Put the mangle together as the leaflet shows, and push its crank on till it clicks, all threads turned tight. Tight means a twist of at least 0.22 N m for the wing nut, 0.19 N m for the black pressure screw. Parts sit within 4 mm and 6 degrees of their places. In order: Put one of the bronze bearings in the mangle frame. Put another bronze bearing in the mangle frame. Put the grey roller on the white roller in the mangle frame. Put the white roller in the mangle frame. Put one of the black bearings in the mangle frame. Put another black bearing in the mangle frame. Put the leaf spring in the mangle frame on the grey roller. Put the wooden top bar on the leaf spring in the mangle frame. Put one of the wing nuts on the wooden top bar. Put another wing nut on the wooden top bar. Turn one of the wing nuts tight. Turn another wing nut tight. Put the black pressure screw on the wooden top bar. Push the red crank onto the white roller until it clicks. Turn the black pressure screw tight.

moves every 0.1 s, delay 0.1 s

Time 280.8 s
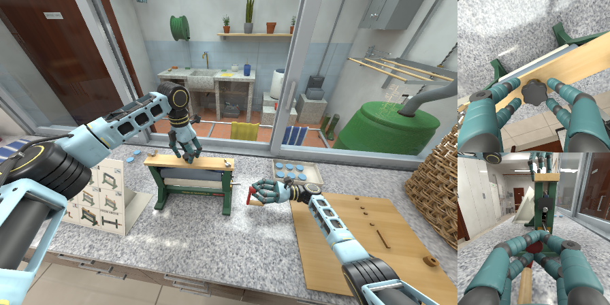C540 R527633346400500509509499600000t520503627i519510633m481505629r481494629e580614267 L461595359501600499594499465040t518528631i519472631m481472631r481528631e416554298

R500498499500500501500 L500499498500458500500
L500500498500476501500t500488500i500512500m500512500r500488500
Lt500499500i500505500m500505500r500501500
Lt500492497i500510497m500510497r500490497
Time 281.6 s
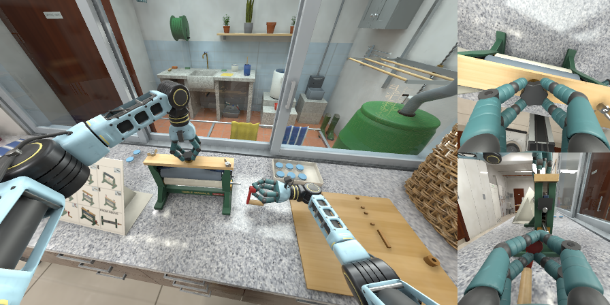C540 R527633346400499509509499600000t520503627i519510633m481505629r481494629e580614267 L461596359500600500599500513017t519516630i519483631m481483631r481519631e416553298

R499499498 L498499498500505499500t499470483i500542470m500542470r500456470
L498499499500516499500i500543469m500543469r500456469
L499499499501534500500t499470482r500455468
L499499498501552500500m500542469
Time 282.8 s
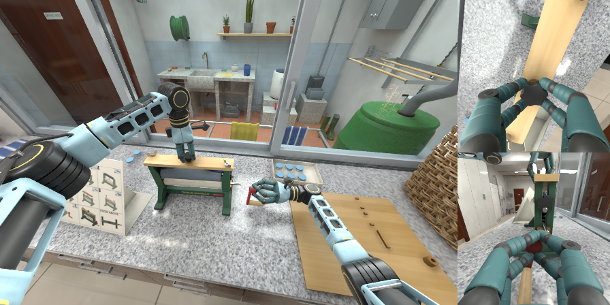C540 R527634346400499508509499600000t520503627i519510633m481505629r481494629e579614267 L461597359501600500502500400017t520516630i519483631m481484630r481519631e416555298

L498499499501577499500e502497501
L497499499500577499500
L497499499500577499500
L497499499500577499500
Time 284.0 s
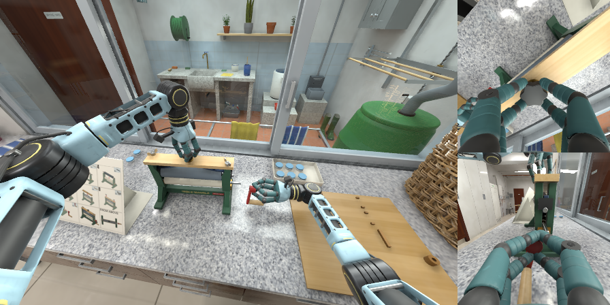C540 R527633346400499509509499600000t520503627i519510633m481505629r481494629e580614267 L461595359501600500446501584017t519516630i519483631m481483630r481518630e416553298

L499499500501577500500
L499499499501571500500t499484493i501526487m501526487r501473487
L499499499501559500500t501500500i500499500m500499500r500499500
L499499499501542500500t500502500i500498500m500498500r500502500
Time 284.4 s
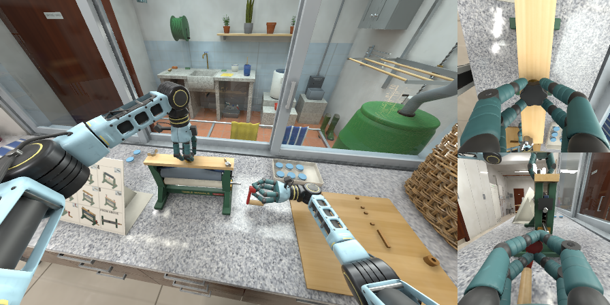C540 R527633346400499509509499600000t520503627i519510633m481505629r481494629e580614267 L461596359501600500526500597018t519516630i519482631m481482631r481519631e416554298

L499499499500524500500t500504500i500496500m500496500r500504500
Lt499509500i500492500m500492500r500509500
Lt499511501i500491500m500491500r500509500
Lt499508501i500493500r500507500
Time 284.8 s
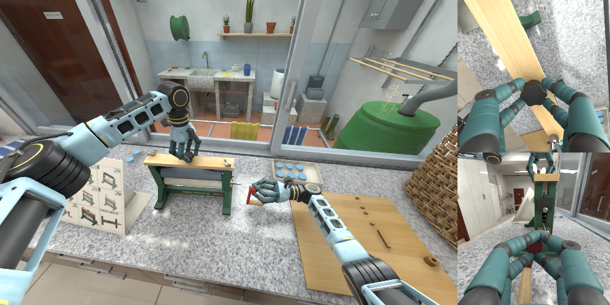C540 R527633346400499509509499600000t520503627i519510633m481505629r481494629e580614267 L461596359501600499552500585030t519522630i519476631m481476631r481525631e416554298

Li500497500m500497500r500502500
hold
hold
L499499498500489500500r500499500
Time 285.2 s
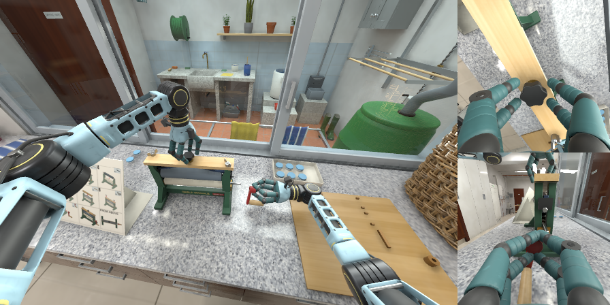C540 R527633346400499509509499600000t520503627i519510633m481505629r481494629e580614267 L461596359501600499552500585041t518528631i519471631m481472631r481529631e416554298

L499499498500476500500e501496500
L499500498500456500500
L500499499500441500500
L500499499500430500500
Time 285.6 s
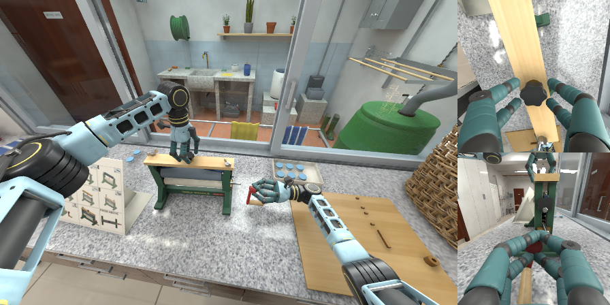C540 R527633346400499509509499600000t520503627i519510633m481505629r481494629e580614267 L461596359501600500515500599041t518528631i519471631m481472631r481528631e416553297

L500499499499425500500
L499500498499423500500e502500501
L499500498499423500500
L499499498499423501500
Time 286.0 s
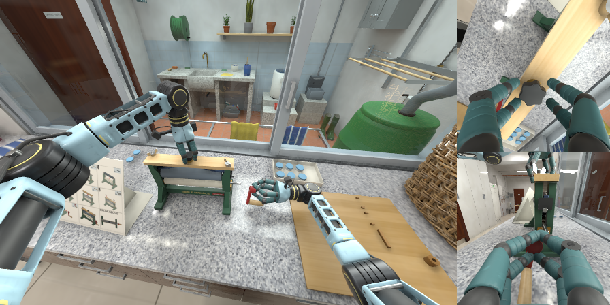C540 R527633346400499509509499600000t520503627i519510633m481505629r481494629e580614267 L461596359501600500436501577041t518528631i519471631m481472631r481528631e416553297

L500499498499423501500
L500499498499423500500e502500501
L500500498499423500500
L500500499499423500500
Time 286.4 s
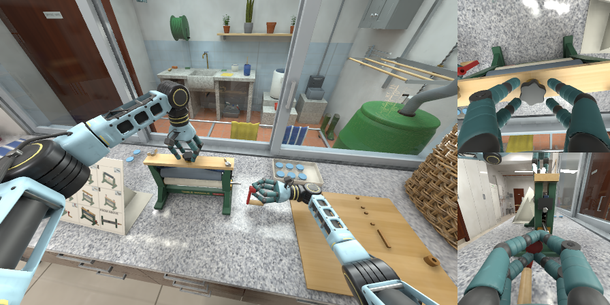C540 R527634346400499509509499600000t520503627i519510633m481505629r481494629e580614267 L461596359501600500400501501041t518528631i519471631m481472631r481528631e416554298

L499500498499423500500e502499501
L499499499500423500500
L499499498500423501500
L500499498499423500500
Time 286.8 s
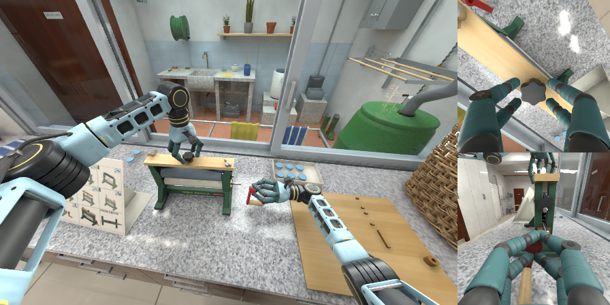C540 R527634346400499509509499600000t520503627i519510633m481505629r481494629e580614267 L461596359501600500434500425041t518528631i519471631m481472631r481528631e416554298

L500499498499423500500e503501501
L500499499499423500500
L500499499500423501500
L500499498500423501500e502498501
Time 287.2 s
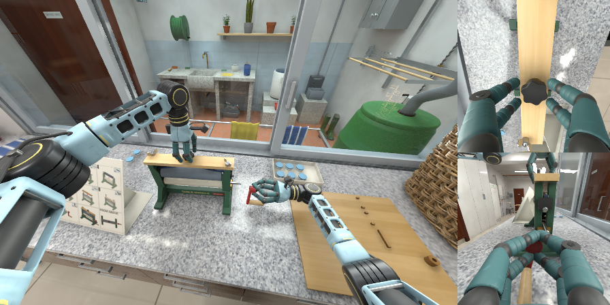C540 R527633346400499509509499600000t520503627i519510633m481505629r481494629e580614267 L461595359501600499515499401041t518528631i519471631m481472631r481528631e416553298

L499500498500423500500
L499500498500423500500
L499500498499424500500
L499499498499426500500e503499502
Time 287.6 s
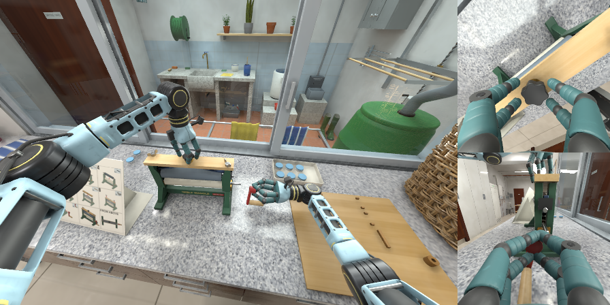C540 R527634346400499509509499600000t520503627i519510633m481505629r481494629e580614267 L461596359501600500585499447041t518528631i519471631m481472631r481528631e416554298

L500499499499432500500t500494500i500506500m500506500r500494500
L500499499500448501500t500488500i500512500m500512500r500488500
L500499498500467501500t500488500i500512500m500512500r500488500
L500500498500483500500t500497500i500503500m500503500r500497500
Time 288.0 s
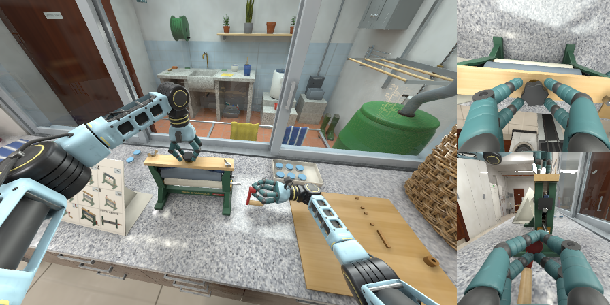C540 R527634346400499509509499600000t520503627i519510633m481505629r481494629e579614267 L461596359501600499600499508024t518519631i519480631m481480631r481521631e416554298

L499500498t500493496i500512495m500512495r500487494
Lt500481489i500530483m500531483r500469483
Lt500470482i500543469m500544469r500456469
Li500541471
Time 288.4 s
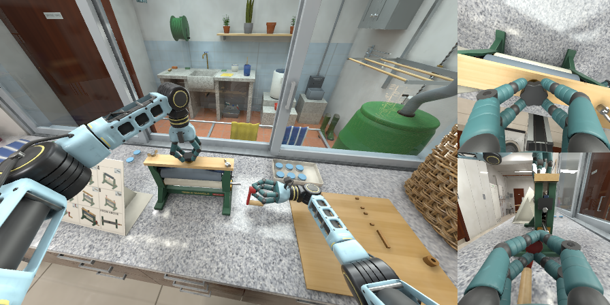C540 R527634346400499509509499600000t520503627i519510633m481505629r481494629e579614267 L461597359501600499599499514018t519517629i519483629m481482630r481519630e416555298

hold
L499498499501503500500t500473485
L499498499501509500500t500475487i500538475m500539474r500460473
L499498499501526500500t500481491i500531482m500532481r500467481
